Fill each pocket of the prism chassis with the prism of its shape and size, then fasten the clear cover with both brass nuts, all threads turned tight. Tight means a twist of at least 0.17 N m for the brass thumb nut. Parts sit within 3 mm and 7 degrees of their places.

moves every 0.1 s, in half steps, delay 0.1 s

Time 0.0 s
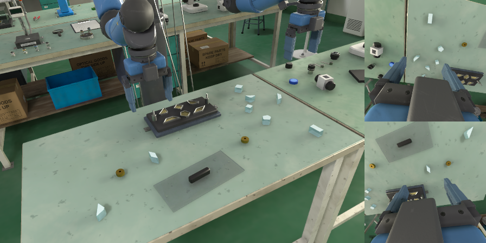C535 R473595409500600500410500456094e441560478 L590589461500600500410500456094e548556524

hold
B502496505
B509485516
B517471531
B524460542
B527456546
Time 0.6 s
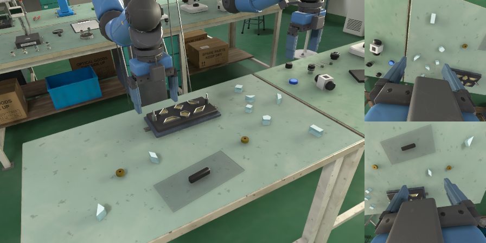C535 R479595401500600499414499449094e441560466 L592589463500600499414499449094e544556520

L494500489 B526458544
B520466536
B513478524
B505493510
hold
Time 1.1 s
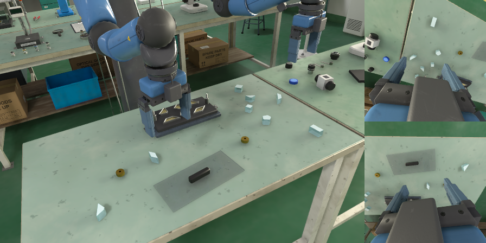C535 R487596384500600501421501439094e442560448 L591590459500600501420501439094e538556514

hold
hold
hold
R495504491
hold
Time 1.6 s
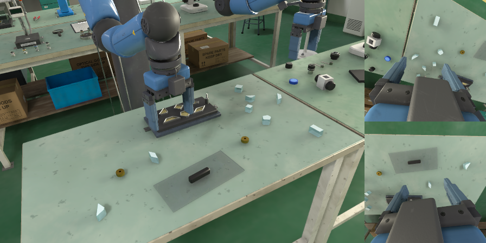C535 R487596387500600500420500439094e443560449 L592589461500600500420500439094e538556515

hold
hold
hold
R486506496500504500500 L500508511500506500460
R471518482500508500500 L497520516500512500460
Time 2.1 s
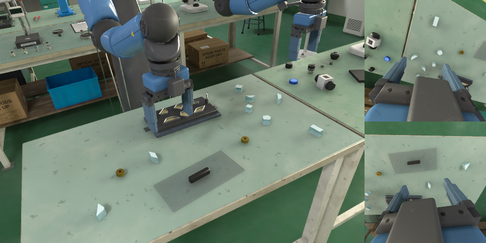C535 R486596386500600500420500440094e442560449 L592590462500600500419500441094e538556515

R448534470500514500500 L494534528500522500460
R429544462500520500500 L494546539500530500460
R422548459500524500500 L494552548500534500460
R420550460500524500500 L495554550500536500500
R420550460498524499500 L495556550500536500500
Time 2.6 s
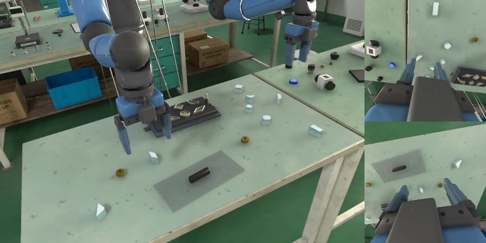C535 R468608376500600501410500456094e434561448 L590603472500600500406500466038e532562524

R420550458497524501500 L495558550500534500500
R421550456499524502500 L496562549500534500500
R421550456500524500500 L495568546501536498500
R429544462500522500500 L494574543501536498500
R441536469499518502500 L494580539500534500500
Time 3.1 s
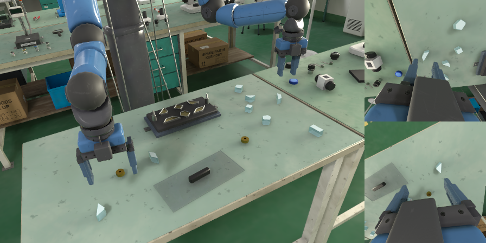C535 R446622365500600501403501478094e428560442 L589621485500600500400500499038e525566533

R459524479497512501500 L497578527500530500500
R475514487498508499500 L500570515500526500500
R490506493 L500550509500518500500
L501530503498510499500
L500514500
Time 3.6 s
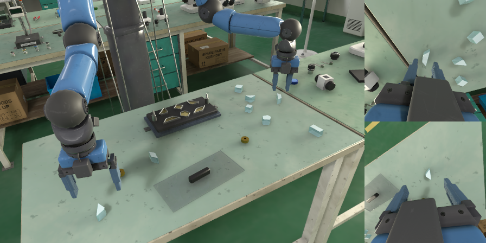C535 R440626361500600500401500484094e426559440 L589638489500600500402500520038e524567534

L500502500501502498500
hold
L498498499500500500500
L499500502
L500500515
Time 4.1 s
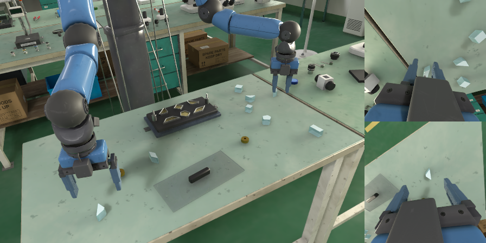C535 R440626361500600500401500484094e426559440 L589638490500600500402500521038e524567535

L499500530500502500500
L498500548
L498498558500502500500
L497498547500502500500
L498500530500502500500
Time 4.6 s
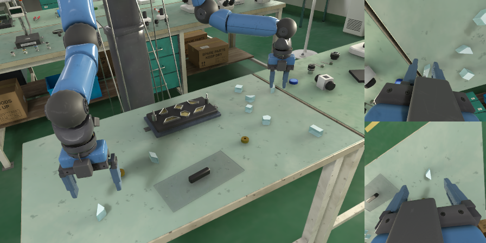C535 R440626362500600500401500484094e426559440 L588638501500600500403500522038e519568540

L500500515
hold
hold
hold
hold
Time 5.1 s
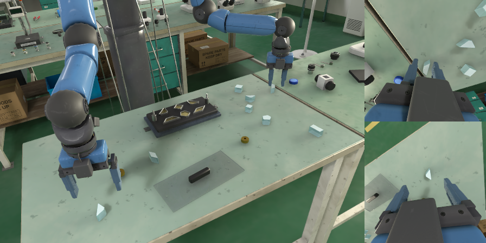C535 R440626361500600500401500484094e426559440 L588638503500600500403500523038e518568541

hold
L500500509
L500500520
L498500530500502500500
L498500534
L498500530
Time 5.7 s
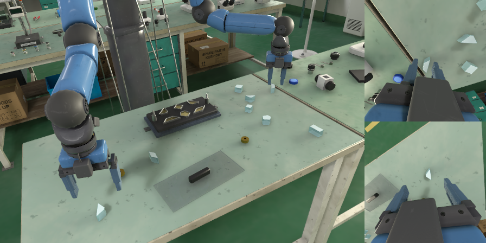C535 R440626361500600500401500484094e426559440 L588638508500600500403500524038e516569542

L498500519
L500498509
hold
L500500500
hold
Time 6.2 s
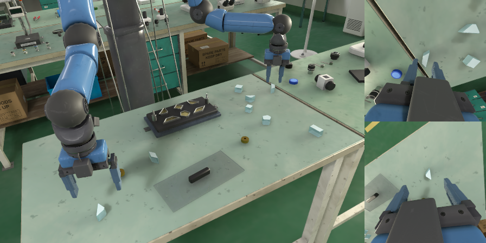C535 R440626361500600500401500484094e426559440 L588638511500600500403500524038e516569543

hold
hold
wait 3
L499512497
L499526497
L500534500
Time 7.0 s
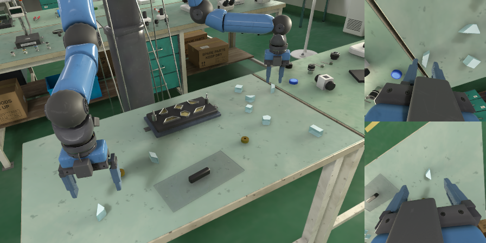C535 R440626361500600500401500484094e426559440 L588640511500600500403500524038e516569543

L502532501
L500522500
L500514500500500500462
L499508502
L500502500
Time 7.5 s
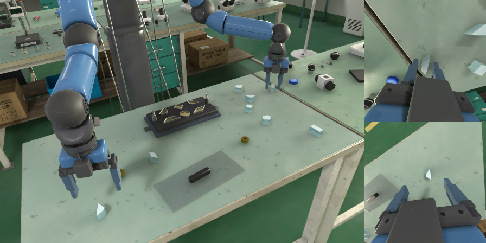C535 R440626361500600500401500484094e426559440 L588647511500600500403500524038e517569542

hold
L500500500
hold
hold
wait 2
R496512500500500500460 L500484500500498500500
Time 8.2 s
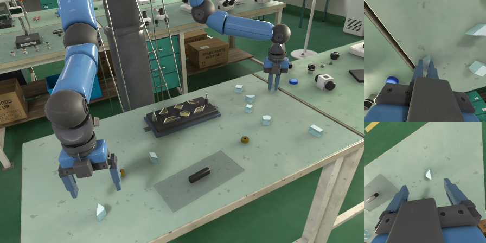C535 R440626361500600500401500484094e426559440 L588647511500600500403500524015e517569542

R494528499499500502460 L498464499500494500500
R489542500499500502460 L493446497500482500500
R487550501500500500460 L484436493500470500500
R488540501500500500468 L469436486500464500500
R493524501 L455444478500464500500
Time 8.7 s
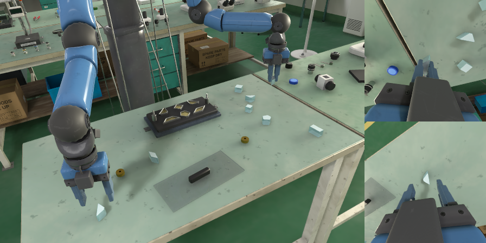C535 R438636362500600500401500484053e425558438 L585633509500600500400500504015e512569544

R496510500 L445460471500464500500
L440474469499462502500
R500500500 L433484468499462502500
L432492465499464502500
L432496465500464500500
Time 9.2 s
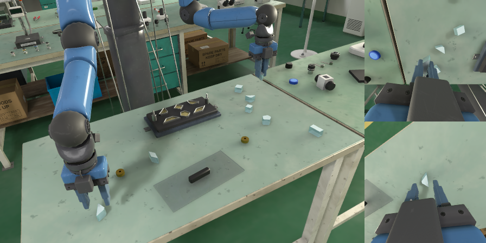C535 R437638362499600500401499484041e425558438 L567626501500600500405500469015e503570549

L432498465500462500500
L432500465499462502500
L432500465499462502500
L430502464499464502500
L432500465497464501500
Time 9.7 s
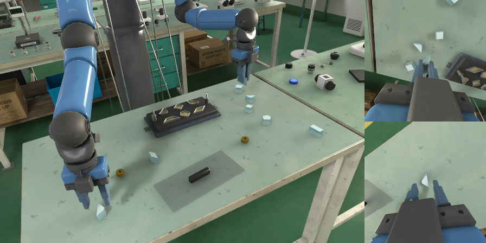C535 R437638362499600500401499484041e425558438 L548626491500600501422501438015e499570554

L432500465500462500500
L430500464500462500500
L431500463499462502500
L432500465499462502500
L432500465499464502500
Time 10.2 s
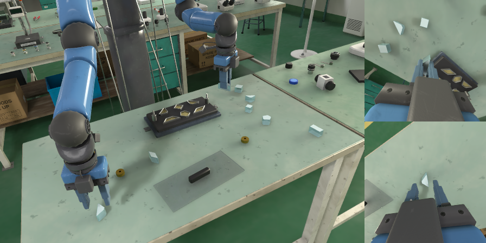C535 R437638362499600500401499484041e425558438 L529626482500600501449501414015e501570556

L433500463497464501500
L433500463497462501500
L430498464500462500500
L431498463500462500500
L431500463499462502500
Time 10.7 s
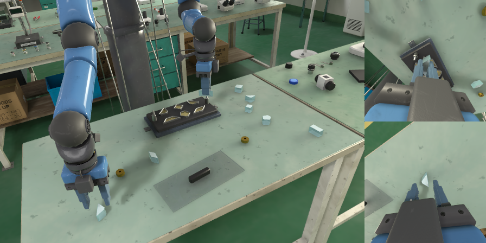C535 R437638362499600500401499484041e425558438 L512625473501600500478500402015e503570553

L433500463499464502500
L432500465499464502500
L430498464499462502500
L432498465499462502500
L432504465500462500500
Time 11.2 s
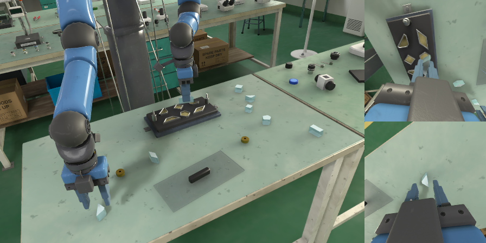C535 R437638362499600500401499484041e425558438 L491626462500600500517500401015e503570541

L436512467500464500500
L450524475499468502500
L468536483499472502500
L486536492500482500500
L496528498
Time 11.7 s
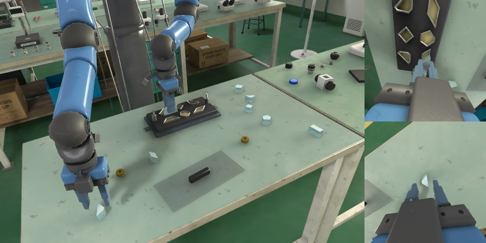C535 R437638361499600500401499484041e425558438 L480633456500600501543500410015e500569533

L499514502
hold
hold
L502500501
hold
R498498499
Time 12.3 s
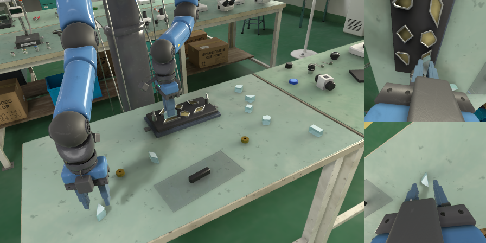C535 R437638362499600500401499484041e425558438 L480635456500600500543500410015e500569533

hold
hold
R500500500
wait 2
R500512500 L500504500
R503526499 L500510500
R502534501501500498500 L500514500
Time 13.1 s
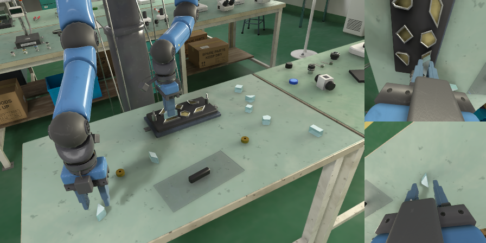C535 R437640361499600500401499484041e425557436 L480636456500600500543500410015e500569533

R502532501 L500514500499498502500
R500524500 L498512499
R500514500500500500460 L500510500
R499508502 L500506500
R500502500
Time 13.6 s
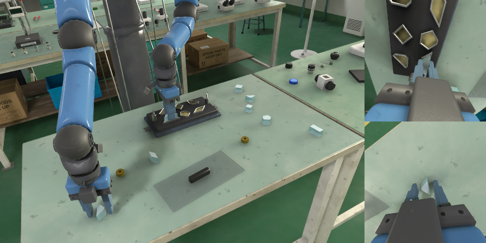C535 R437647361500600500401500484041e426555433 L480639456500600500544500410015e500569533

hold
hold
hold
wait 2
L500500500500500500513
hold
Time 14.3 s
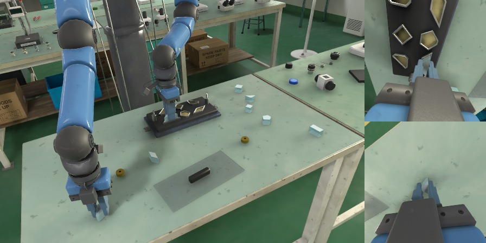C535 R437647361500600500401500484018e426555433 L480639456500600500544500410015e500569533

hold
hold
hold
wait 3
R500482500500502500500 L499480502
R501460503 L504460502500502500500
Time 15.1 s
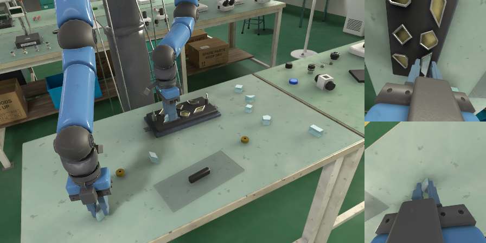C535 R437646361500600500401500484018e426555434 L480639456500600500544500410028e500569533

R504436515500506500500 L526450511500506500500
R509420533500510500500 L552450526500512500513
R520424559500512500500 L577468539500516500500
R527442582500512500500 L594490544501518498500
R532468595502512501500 L601500548501518498500
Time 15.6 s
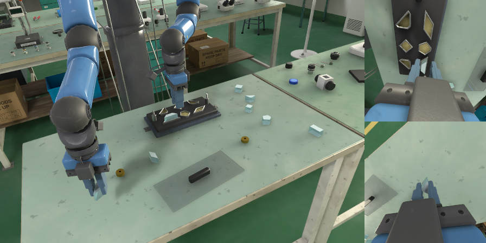C535 R439630368500600500400500491018e425562447 L490628461499600500537500407028e503570540

R534486601502510501500 L601500548500518500500
R533496602502512501500 L602500546500518500500
R533500602503512499500 L602502546501518498500
R533502602501512498500 L602502546501520498500
R533502602500512500500 L602500546499520497500
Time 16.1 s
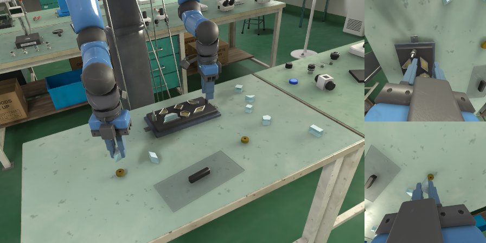C535 R449625398500600500400500503018e421570475 L521628475499600500518500402041e502570553

R533500602500512500500 L601500548501518498500
R533500602503512499500 L602502546501518498500
R533502602503512499500 L605504545501518498500
R534502601500510500500 L601510543501518498500
R534500601500510500500 L584528538501516498500
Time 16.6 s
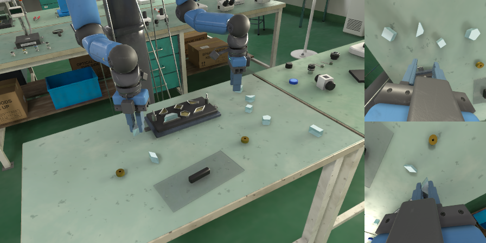C535 R458625423500600500401500514018e413570490 L546628486499600500502500400041e501570552

R534500601501512498500 L562542528501514498500
R533502602503512499500 L536542516501510498500
R533502602503512499500 L515532505501506498500
R534502601501512498500 L504516500501504498500
R534508596501512498500
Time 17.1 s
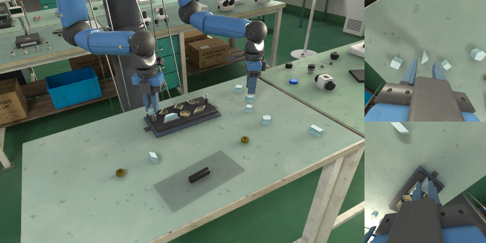C535 R468625454499600499403500526018e398567493 L560638492499600500491500400041e504570548

R527526578503510499500 L500500500
R519544555503508499500
R511542529
R505532509
R502516501500502500500
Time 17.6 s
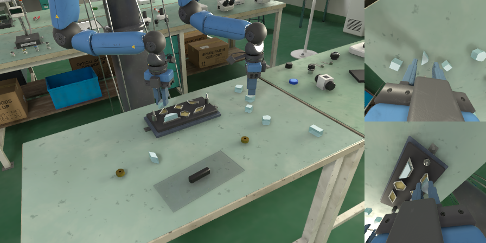C535 R473634469500600500405500532018e396567488 L560638492500600500490500400041e504570548

R500504500
R500500500
hold
L500502500
R500506500 L500514500
R500512500 L500526500
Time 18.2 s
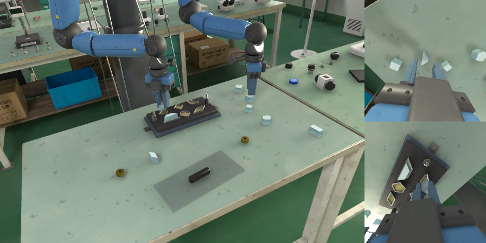C535 R473635469500600500406500533018e396567488 L560638492500600500490500400041e504570548

R500514500 L500532500
R500512500 L500532500
R500512500 L500524500
R500512500 L500514500498500499460
L500508500
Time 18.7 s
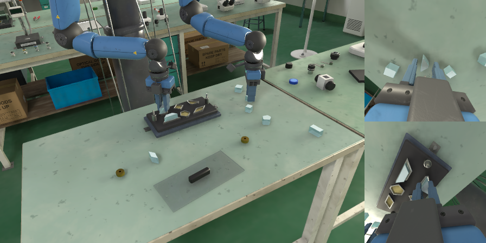C535 R473639469500600500406500533018e396567488 L560646492499600500490500400041e505570547

hold
hold
hold
hold
hold
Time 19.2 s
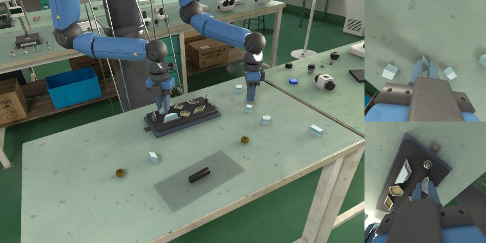C535 R473639469500600500406500533018e397567488 L560647492500600500490500400018e505570547

hold
hold
R500500500500500500513
hold
hold
hold
R500500500
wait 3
R500484500 L500484500
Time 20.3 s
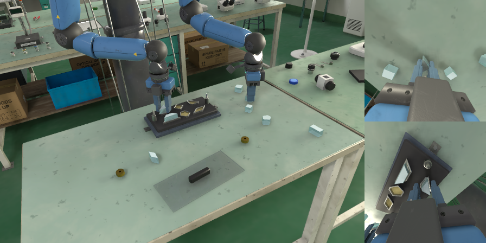C535 R473640469500600500406500533031e397567488 L560647492500600500490500400018e505570547

R499466497500498500500 L497464501500502500500
R497444488500490500500 L487440499500504500500
R495432472500480500500 L473424497500508500500
R491450441500472500500 L449428490502510501500
R488478414500468500500 L426442489502508501500
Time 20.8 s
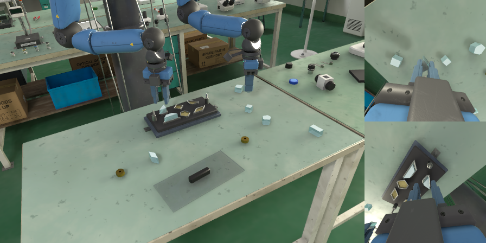C535 R472626462500600500402500520031e397567491 L554631491500600500485500401018e501570551

R486494399500466500500 L413462485500508500500
R487500398499466502500 L403480483500510500500
R487500398499466502500 L400494484499510502500
R487500398497466501500 L400500484499508502500
R486500399498466499500 L398500483499508502500
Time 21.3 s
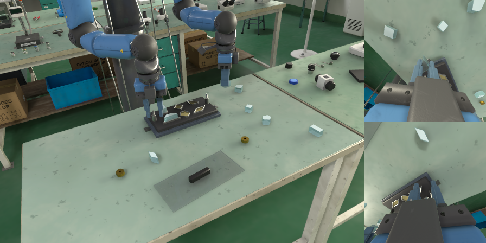C535 R468625435500600501401500488031e411569490 L528625487501600500477500403018e498569562

R485500401500466500500 L398502483501510503500
R487500411499470502500 L400506484501510503500
R490502425497474501500 L404512483499508502500
R494502449497482501500 L427528487499508502500
R496500470497490501500 L451542491499506502500
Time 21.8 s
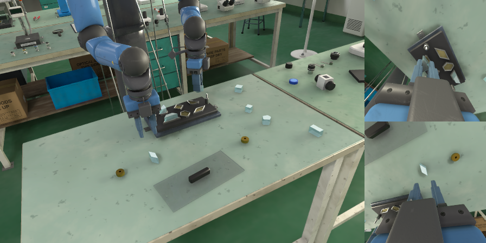C535 R465626413500600500407500463031e420570480 L503629483501600500469500405018e504569563

R498498486500496500500 L475540497
R500498496500498500500 L493528501500502500500
L499514502
hold
L500500500
